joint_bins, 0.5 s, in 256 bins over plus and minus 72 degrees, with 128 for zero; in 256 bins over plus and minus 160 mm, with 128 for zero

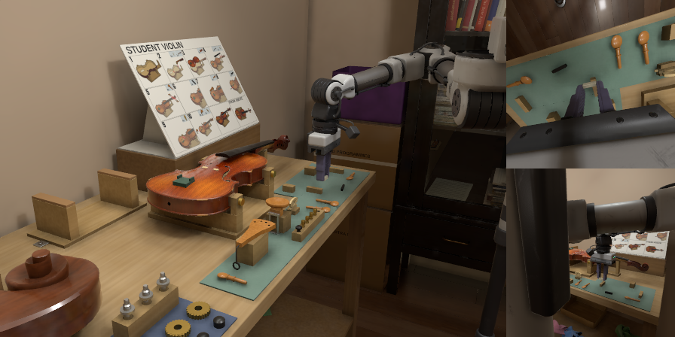R joints 78 98 -95 131 -87 80 63, 591 -76 43, 0 0 -100, 17 99 0, 23. Torso joints 629. Base. Camera 342 1081 464, 34 -88 -33, -93 -36 0

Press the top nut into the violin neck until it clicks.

122 136 135 102 142 134 169 2 128 128 128 128
